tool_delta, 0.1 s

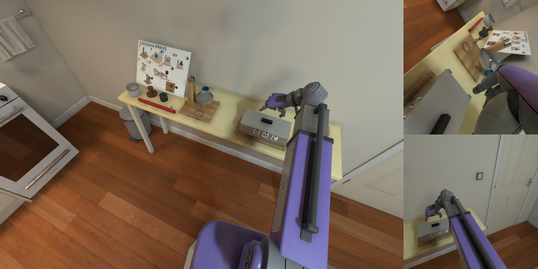R 342 605 591, 16 94 29, -90 2 43, 54, tips 15 -2 122, 15 97 121, 7 36 87, -9 31 78, -18 32 70. Base. Head 16 53. Camera 818, 0 80 60, 100 0 0

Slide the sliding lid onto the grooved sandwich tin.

R509500479500500500501t500500500i500500500m500500500r500500499l500500501 B500500500
